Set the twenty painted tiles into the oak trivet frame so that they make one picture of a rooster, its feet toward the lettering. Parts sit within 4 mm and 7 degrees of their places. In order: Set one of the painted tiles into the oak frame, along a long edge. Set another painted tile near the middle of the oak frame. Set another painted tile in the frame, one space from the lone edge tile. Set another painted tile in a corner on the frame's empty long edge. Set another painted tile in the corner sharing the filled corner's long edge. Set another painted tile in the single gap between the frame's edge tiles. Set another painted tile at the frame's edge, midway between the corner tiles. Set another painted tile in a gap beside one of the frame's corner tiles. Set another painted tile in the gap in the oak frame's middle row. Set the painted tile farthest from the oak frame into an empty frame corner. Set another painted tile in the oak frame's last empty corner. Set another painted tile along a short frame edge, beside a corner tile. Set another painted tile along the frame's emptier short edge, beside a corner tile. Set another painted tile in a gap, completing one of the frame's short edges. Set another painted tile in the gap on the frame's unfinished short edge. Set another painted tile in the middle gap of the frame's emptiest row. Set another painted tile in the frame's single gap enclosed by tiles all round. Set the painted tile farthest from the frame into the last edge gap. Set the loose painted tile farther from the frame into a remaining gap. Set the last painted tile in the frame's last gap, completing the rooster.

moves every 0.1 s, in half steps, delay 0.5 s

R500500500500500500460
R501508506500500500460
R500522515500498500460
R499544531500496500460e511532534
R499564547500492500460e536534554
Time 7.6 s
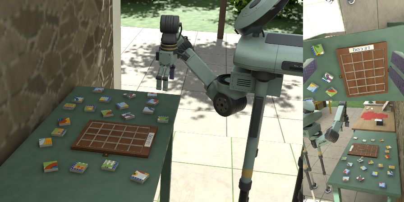C524 R515643614500600500466500406120e532626691

R499582564500490500466e566532571
R500596581500488500500e588538581
R499604589500488500500e599538578
R500608590500488500500e602544568
R501604588500486500500e602540554
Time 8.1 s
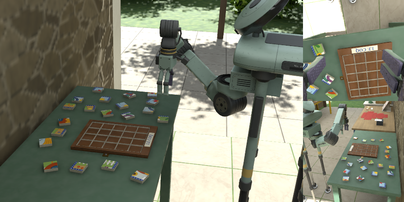C524 R515652620500600500469500405088e535631698

R499600589500486500500e604536545
R499584580500488500500e587532531
R501566570500490500500e565540523
R500540548501494502500
R499522531503496501500
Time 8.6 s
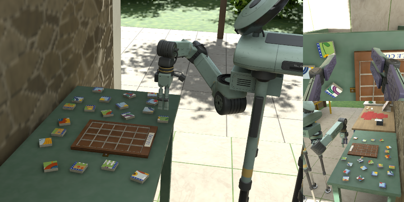C524 R515681644500600500480500402063e562643718

R499508516
R499500507
R499498503500500500500
hold
hold
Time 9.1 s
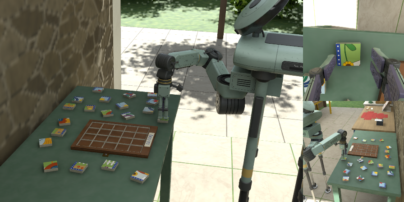C524 R515697660500600500488500401063e578652723

R500506500
R503518501
R503524501
R500522500500500500480
R500516500
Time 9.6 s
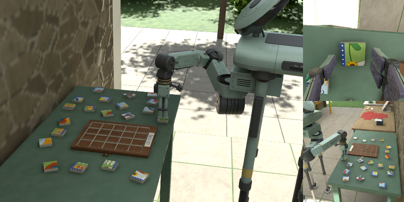C524 R515697661500600500489500401063e578652724

R500510500
hold
hold
R500500500
hold
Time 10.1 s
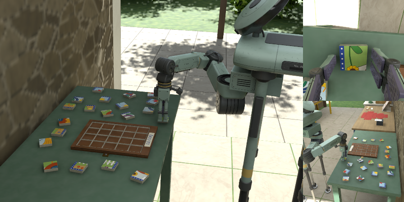C524 R515702661500600500489500401060e578655724

hold
R500486500500500500490
R497470497
R487458491
R474456481
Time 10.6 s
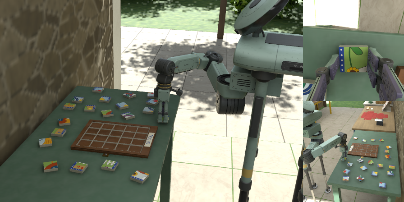C524 R515702661500600500489500401049e578655724

R456462467500502500500
R439472453500504500500
R426486444500506500500
R420498440
R416506437499504503500e409480456
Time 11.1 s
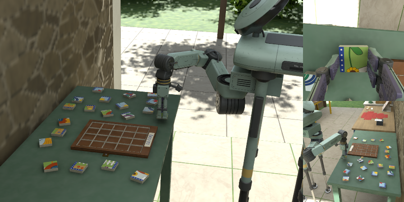C524 R512694659500600500489500401049e574650723

R419512438499506503500e417482452
R429514447e430492457
R443516458499504503500e444502464
R460512470
R475508483
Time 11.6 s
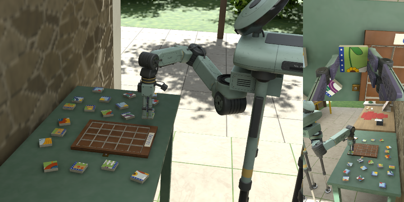C524 R492691644501600500485500401049e549643713

R490504493
R497502499
hold
hold
R501510502
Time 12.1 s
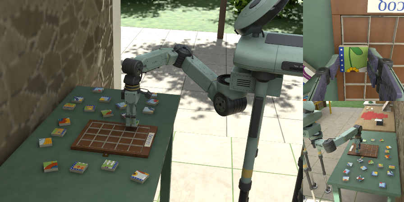C524 R479694634500600500481500402049e535642704

R501518502
R498520501
R498518501
R500514500
R500508500500500500510
R500504500500500500508
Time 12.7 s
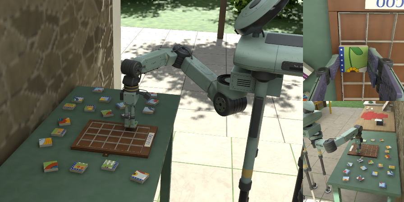C524 R478696634500600500481500402049e535643704

hold
hold
hold
hold
R501486502
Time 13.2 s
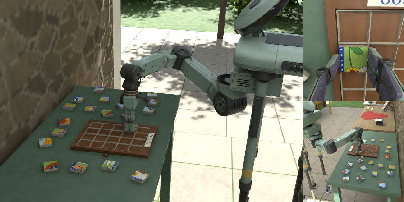C524 R478700634500600500481500402050e535645705

R500474504500500500506
R499464518500504500500
R498462538502508499500
R496466568502512499500
R493476591500516500500
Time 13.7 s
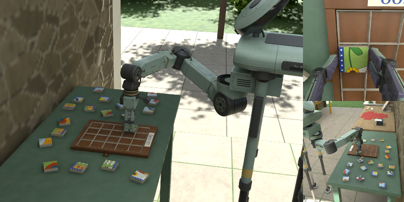C524 R478699634500600500481500402057e535644705

R491486610500520500500
R491492619500524500500
R491496625500524500500
R492500627500524500500
R492500627502524499500
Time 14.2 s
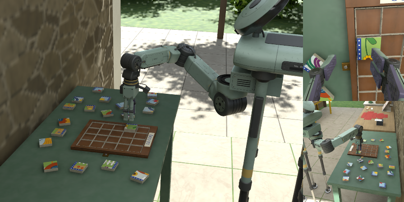C524 R477690649500600500473500404063e543642709

R492502627502524499500
R491506623503524501500e529502511
R491510625503524501500
R491516623503522501500
R491524619500522500500
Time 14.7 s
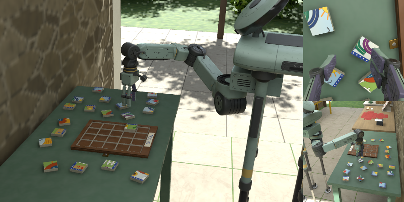C524 R475689682500600499452500412063e557645717

R491526605500520500500
R492526587503516501500
R493518556503510501500
R496514535503508501500
R498506514
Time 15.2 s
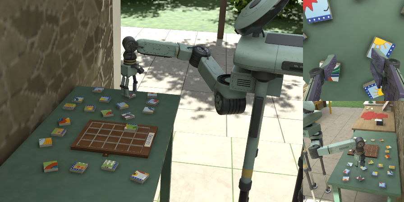C524 R474692716500600499434500425063e562648719

hold
hold
hold
R499510498
R499520498
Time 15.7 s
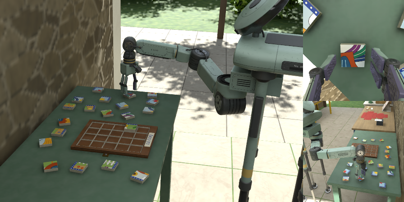C524 R473697731500600500427500432063e561651720

R498524501
R498522501500500500480
R500514500
hold
hold
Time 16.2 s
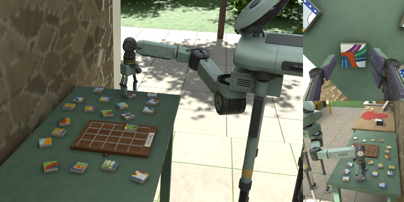C524 R473699731500600500427500432063e561651720

hold
R499482498
R499464494
R497450479500504500490
R496446462500510500500
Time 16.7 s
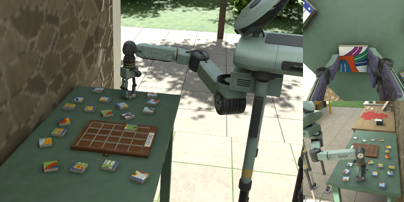C524 R473702731500600500427500432049e561653720

R494452434500514500500
R492464411500518500500
R489478395499524498500
R488488382497526499500
R489496375498528501500
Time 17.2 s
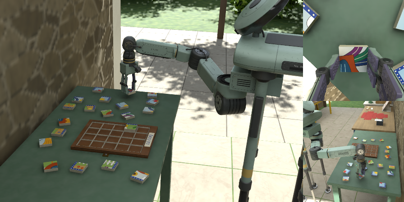C524 R472693727500600500424500434049e561648719

R489498375500528500500
R489500375499528498500
R488500378498526501500
R489500380498526501500
R488500378498528501500e451474461
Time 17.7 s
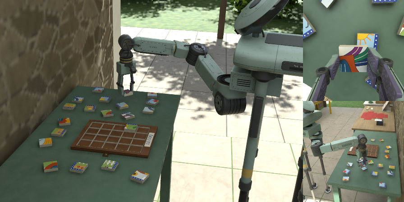C524 R469687698500600501412500453049e556642715

R487500376498528501500e440494461
R488500378500528500500e436510461
R489504375500528500500
R489510380500528500500
R488516382498526501500e430520444
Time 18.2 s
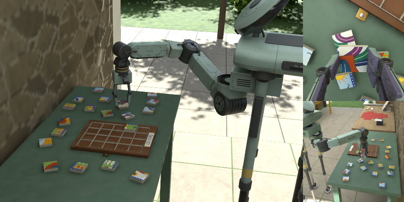C524 R465687664500600501403500477049e544636707

R488522382498526501500e432528443
R490526397498524501500
R494522415498520501500
R495516445498512501500
R497512469500506500500
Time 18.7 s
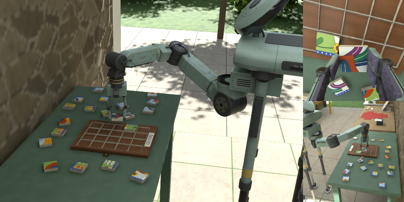C524 R462689630500600501400500502049e525638693

R498506486
hold
R500500500498502501500
R500500500
hold
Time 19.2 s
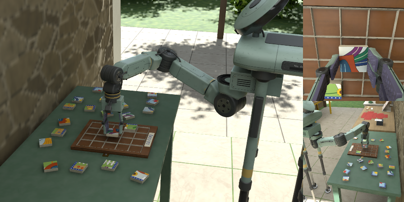C524 R460695610501600501402500518049e515640681

R500500500
R500508500
R499518503
R499520503
R500518500
R500512500
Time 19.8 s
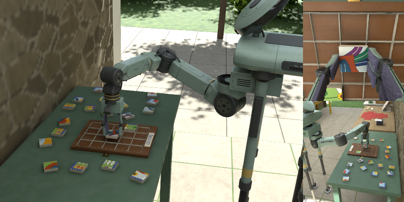C524 R460695610500600500402500519049e515640681

R500508500500500500510
R500504500500500500508
R500502500
hold
hold
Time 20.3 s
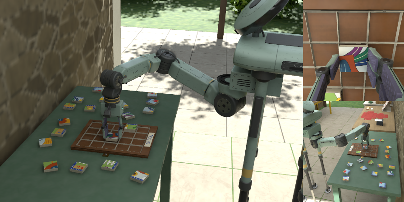C524 R460699610500600500402500519049e514642682

hold
R500486500
R502470504500500500506
R507460519
R512458536500498500500
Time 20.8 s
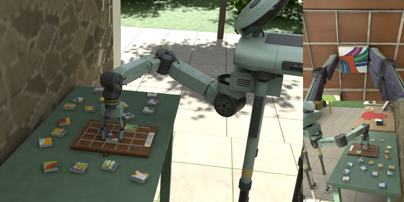C524 R460700610500600500402500519057e514642682

R520464559
R528474580500496500500
R534482599
R537490609500496500500
R537496610502496499500
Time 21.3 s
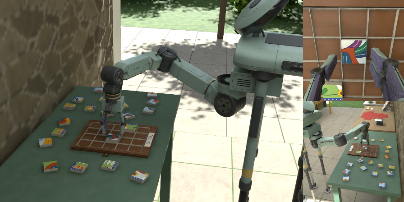C524 R461692614500600500402500518063e518639684

R539500614502496499500
R537500610501496497500
R538500612501496497500
R539500610500496500500
R539500610500496500500
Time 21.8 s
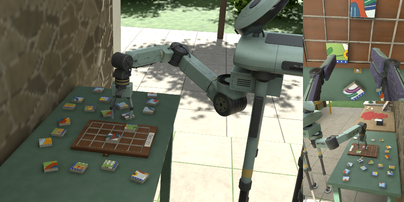C524 R470688641499600500401499515063e536638703

R537500610
R536500613502496499500
R537502610
R539502610501496497500e572498513
R538506612501496497500e573484506
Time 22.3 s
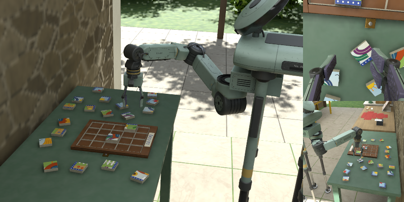C524 R482688671499600500401499511063e558643717

R537510610502496499500e564496506
R537518610e556516507
R535526605500496500500e547524507
R531530591e534524507
R527528578503498501500
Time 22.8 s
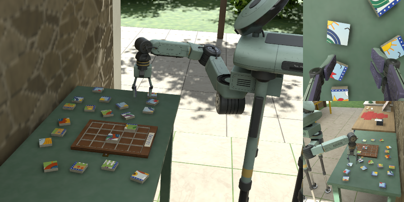C524 R492688701500600500400500507063e578645722

R517522552503498501500
R509516529
R504508514
hold
hold
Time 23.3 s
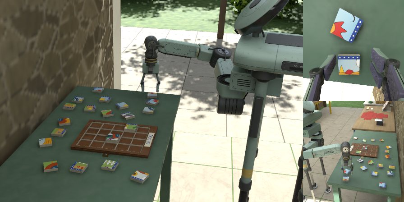C524 R502695728500600500400500504063e591651723

hold
hold
R500510500
R500520500
R502522499
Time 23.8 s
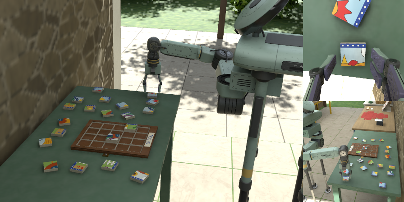C524 R503697732500600500400500504063e592652724

R502520499500500500480
R500514500
hold
hold
R500500500
hold
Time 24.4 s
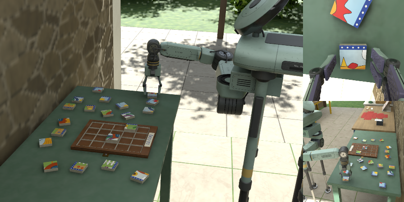C524 R503701732500600500400500504063e593654724

hold
R500484500500500500490
R498464496500504500500
R492450488500512500500
R487448475499524498500
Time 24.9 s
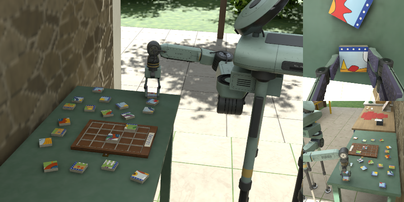C524 R503702732500600500400500504049e593655724

R477454460499542498500
R470466443500558500500
R465480433500566500500
R460490426500574500500
R458496423500580500500
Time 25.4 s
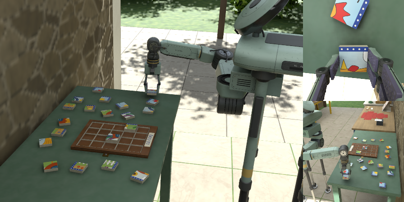C524 R502694730500600500401500510049e590649723

R457498421500580500500
R458498423500580500500e454478486
R458500423499580503500e449496490
R458500423499580503500e446494487
R459500424500578500500e441502487
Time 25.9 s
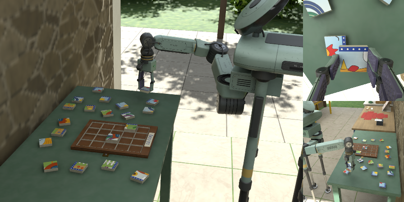C524 R493688713500600500423500564049e580640720

R458500423500580500500e438502484
R458500423498580501500e435510484
R459500424498578501500e439500477
R458500423500580500500e437502474
R458498423500580500500e435502468
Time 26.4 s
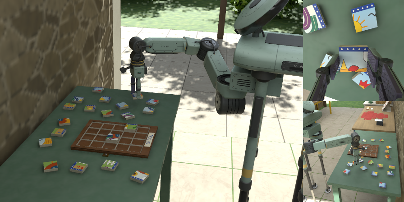C524 R481687692500600501488499599049e565636716

R458502423501580502500e439494464
R456504423501580502500e437504463
R458508423500578500500e436508461
R458516423500580500500e440500455
R460520426501578502500e442506456
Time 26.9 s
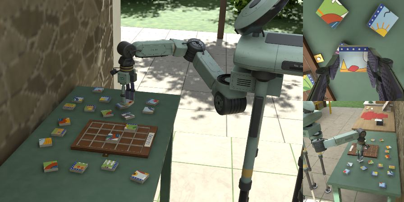C524 R469687671501600500558500581049e548637710

R466522434499568503500e449522466
R471522447498556501500e460518470
R480516465500538500500e474506477
R488510479500522500500
R496506491
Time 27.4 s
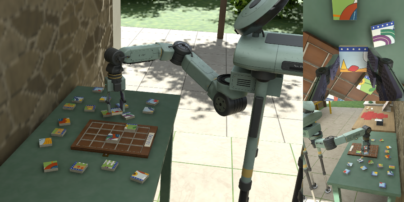C524 R458690650501600501598499520049e530638698

hold
hold
hold
R500508500501502502500
R500518500
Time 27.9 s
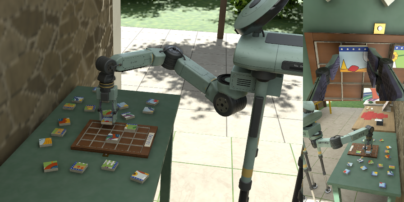C524 R451695639501600500598499482049e523640693

R500520500
R500518500
R500512500
R500506500500500500510
R500502500500500500508
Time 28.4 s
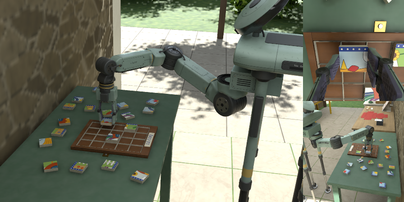C524 R451696639500600500598500481049e524641693

hold
hold
hold
hold
R501490502
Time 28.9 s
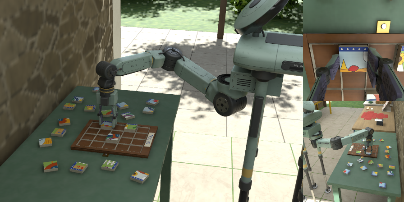C524 R451700639500600500598500481050e523642694

R500478504500500500506
R498468519
R495464537
R491470561
R488478585
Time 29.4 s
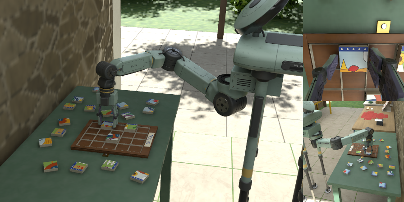C524 R452699639500600500598500481057e524642694

R486486603
R485494610
R484498618
R484500618500500500500
R483506616
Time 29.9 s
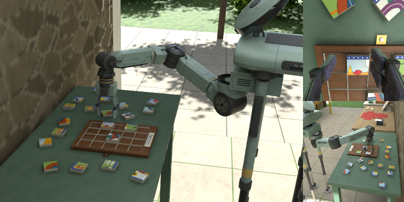C524 R450691652500600500598500481063e528639697

R484510618
R484516618
R485522610
R487524596
R488522578
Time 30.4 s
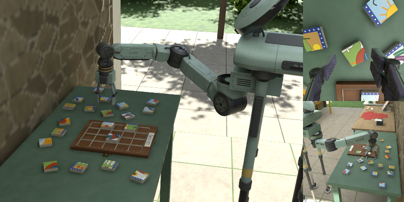C524 R446690684500600500598500481063e533642703

R492518554
R494514531
R497506512
hold
hold
